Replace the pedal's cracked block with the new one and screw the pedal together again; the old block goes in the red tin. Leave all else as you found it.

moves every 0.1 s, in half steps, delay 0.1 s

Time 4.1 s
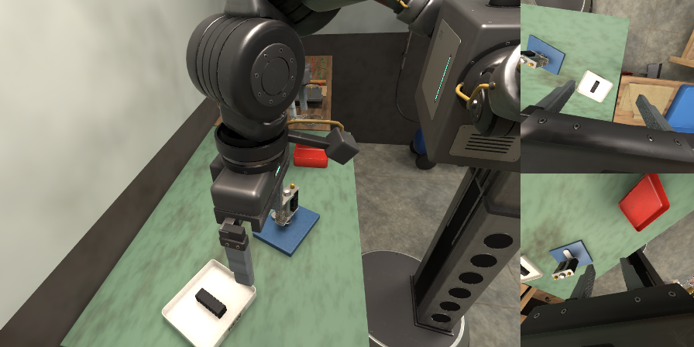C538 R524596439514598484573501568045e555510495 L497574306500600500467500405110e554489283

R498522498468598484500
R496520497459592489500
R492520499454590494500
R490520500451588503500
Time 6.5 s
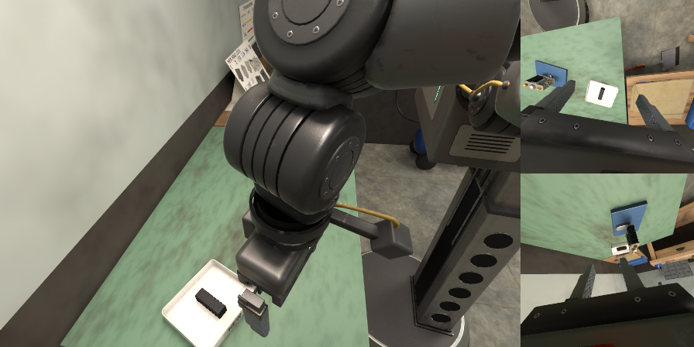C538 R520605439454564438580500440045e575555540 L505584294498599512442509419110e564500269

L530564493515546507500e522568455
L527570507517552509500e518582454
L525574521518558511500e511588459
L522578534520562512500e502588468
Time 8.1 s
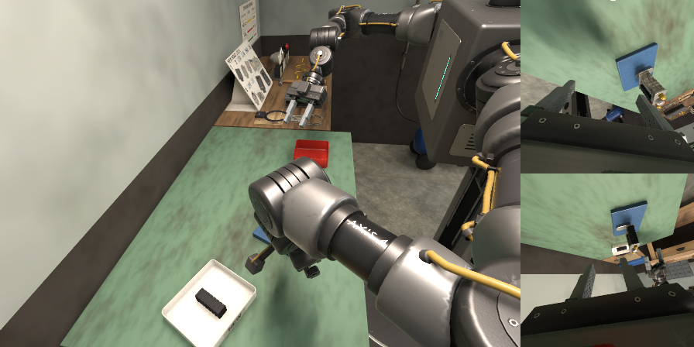C538 R520605439454564439580500440045e575555539 L515628344519588543472462588110e542557265

L498496559503592539500e429478556
L496494546500588536500e437468558
L493490537498588534500e439458560
L489488527496582532500e449448556
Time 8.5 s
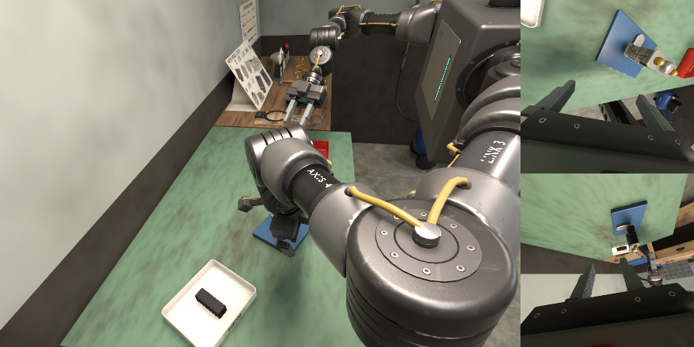C538 R520605439454564439580500440045e575555539 L515627356520593532541463583110e527553277

L485486516492578531500e456446551
L484484507491572529500e465446547
L484482501490564525500e474446544
L482482497488558520500e478444543
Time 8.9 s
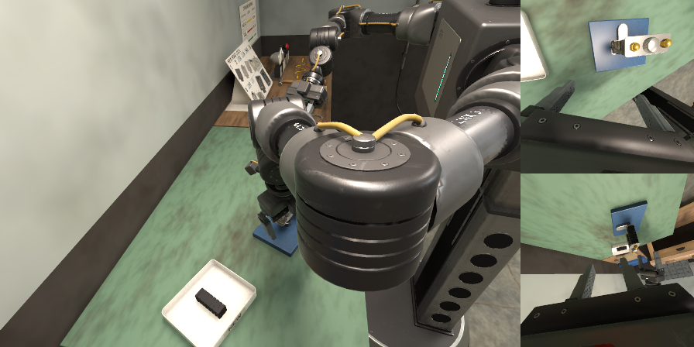C538 R520605439454564439580500440045e575555539 L512624359513597518585480549110e518542288

L481482493487550518500e483448538
L481480491487544516500e488450534
L484484489488538512500e491460527
L486484489490532510500e496464524
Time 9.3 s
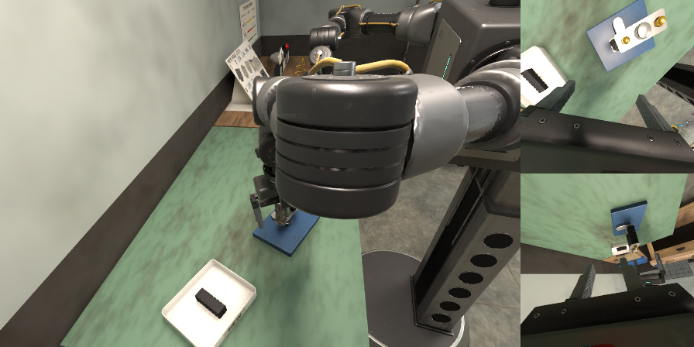C538 R520605439454564439580500440045e575555539 L508621357505600506598494518110e515531296

L489488492492524509500e499468518
L493490493495516507500
L495494495495510503500
hold
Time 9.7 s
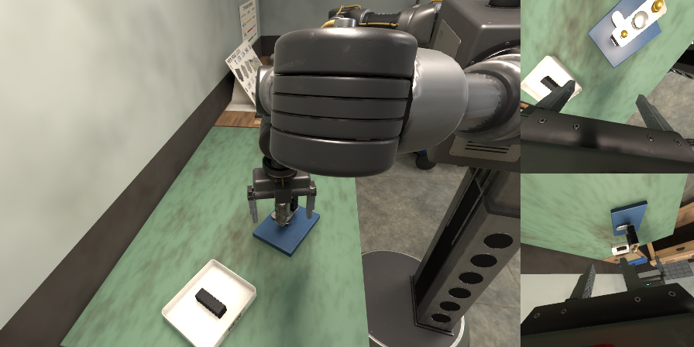C538 R520605439454564439580500440045e575555539 L506618355500600501600500503110e514525299

hold
hold
hold
L502498511500514500460
L504494525500534500460
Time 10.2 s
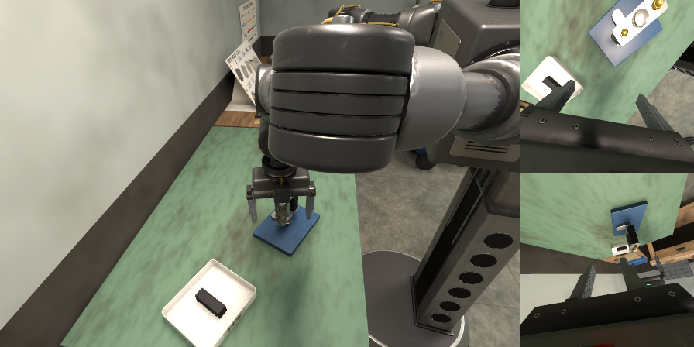C538 R520605439454564439580500440045e575555539 L506618355500600500600500502110e514525300

L508492544500564500460
L511490561500588500460e478482557
L512488571500604500460e478476569
L513486575500610500460e478476575
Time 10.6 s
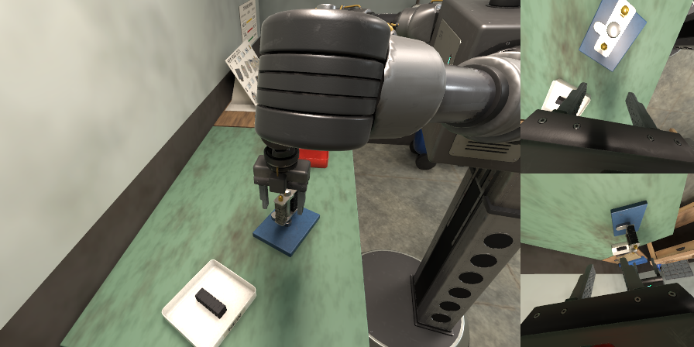C538 R520605439454564439580500440045e575555539 L507617363500600500593500462070e511523307

L513486573500608500473e481482570
L514490572500604500500e483486570
L511498563500592500500e486492565
L509508552500578500500e488498555
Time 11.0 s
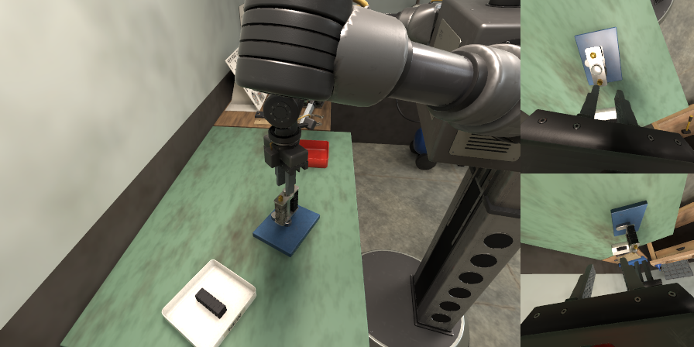C538 R520605439454564439580500440045e575555539 L510614378500600500542500409029e507519323

L505516531500546500500
L502522511
L500516500
hold
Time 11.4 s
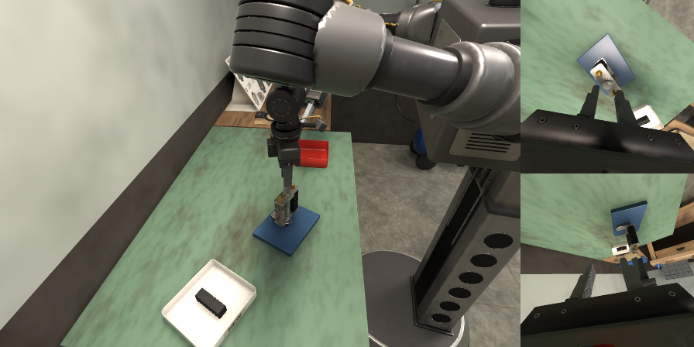C538 R520605439454564438580500440045e575555539 L511617385500600499506499400029e505520331

L500500498
hold
hold
hold
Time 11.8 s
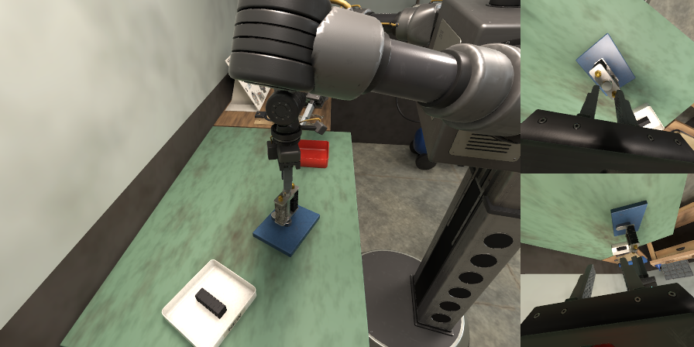C538 R520605439454564439580500440045e575555539 L511618385500600500507500400029e505521331

hold
L500510500
L500520500
L500532500
L500536500
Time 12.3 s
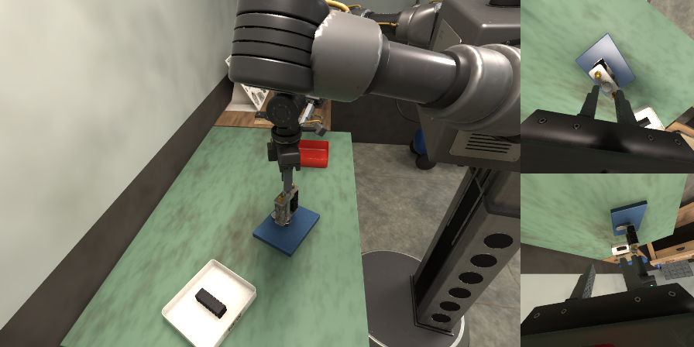C538 R520605439454564439580500440045e575555540 L511620385500600500507500400029e504522331

L500530500
L500518500502502500471
hold
L502502500500500500500
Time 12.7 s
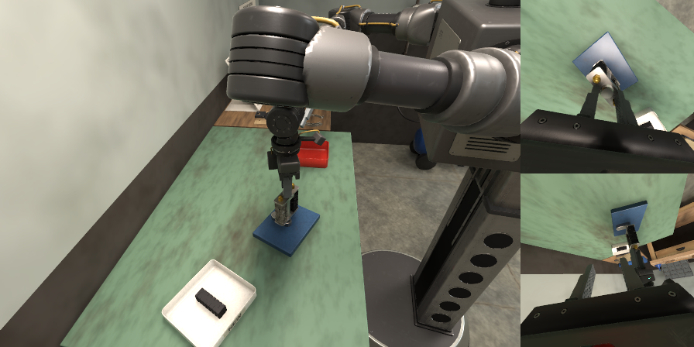C538 R520605439454564439580500440045e575555540 L511626385500600500506500400029e503527332

hold
L502500500500492500500
L502500500500456498500
L502500500500414498500e500502500
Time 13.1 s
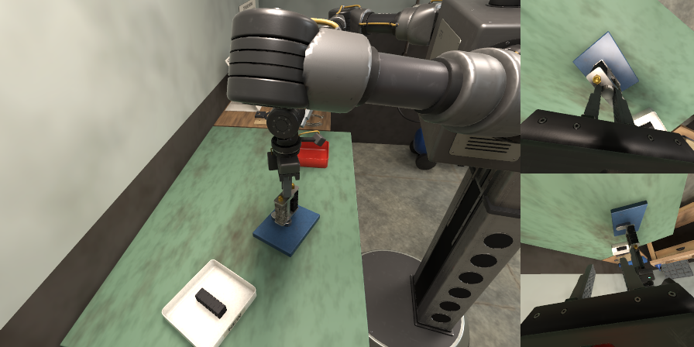C538 R520605439454564439580500440045e575555540 L511626385499600500508500400022e503527332

L502500500500388500500
L502500500500384500500
L502500500500386500500
L502500500500386500500e498504498
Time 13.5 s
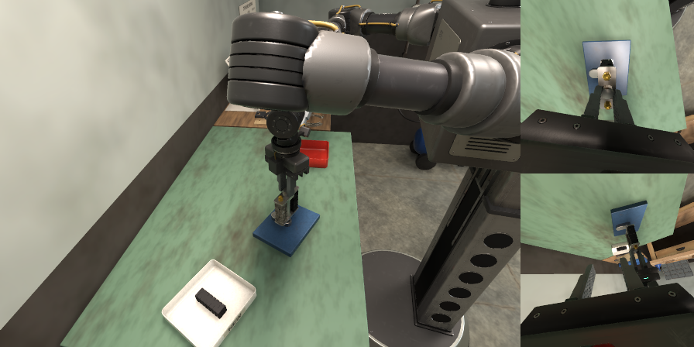C538 R520605439454564439580500440045e575555539 L511626385500600500570500428022e503528332

L500500500500384500500
L500498500500384500500
L500498500500384500500
L500498500502384500500e502502500
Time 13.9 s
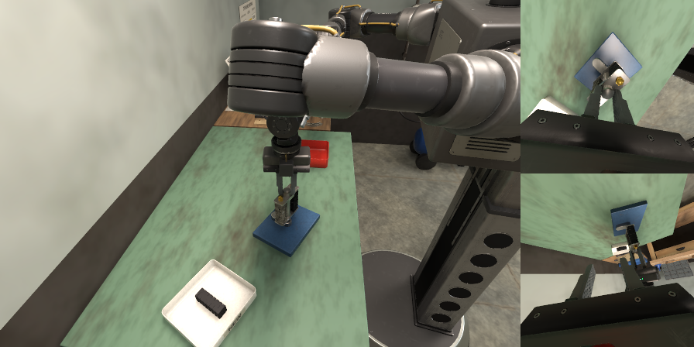C538 R520605439454564439580500440045e575555539 L511626385500600500600500500022e503529331

L500498500502384500500
L500498500500384500500
L500498500500384500500
L498498500500384500500e500504500
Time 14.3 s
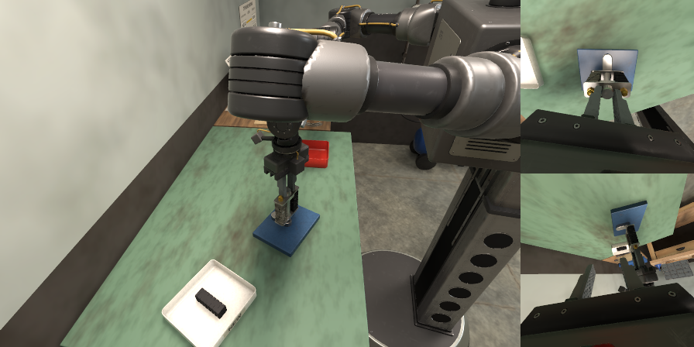C538 R520605439454564439580500440045e575555540 L511626385500600500569500573021e502530330

L498498500500384500500
L498498500500384500500
L498498500500384500500e500502500
L498498500500384500500
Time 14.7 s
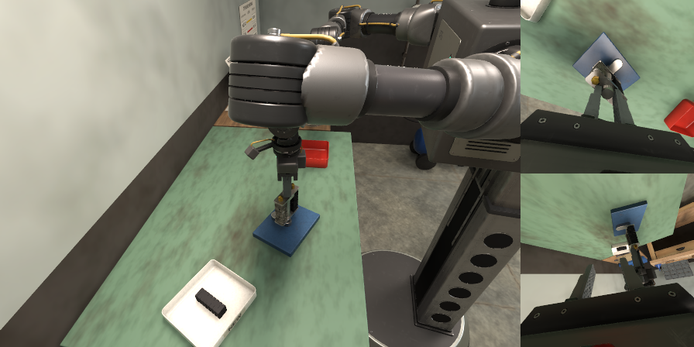C538 R520605439454564439580500440045e575555540 L511626385500600500494500600021e502532330

L498498500500384500500
L498498498500384500500
L498498498500384502500e503482507
L498498498500384502500
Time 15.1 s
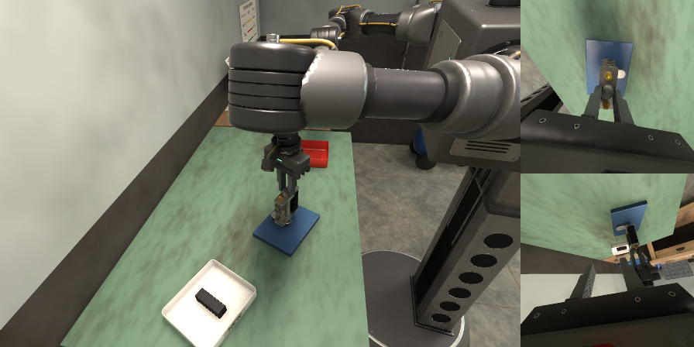C538 R520605439454564439580500440045e575555540 L511626385500600500423500564021e502533330

L498498498500384500500e503484505
L498498498500392500500
L500498498500430500500
L500498498500472500500
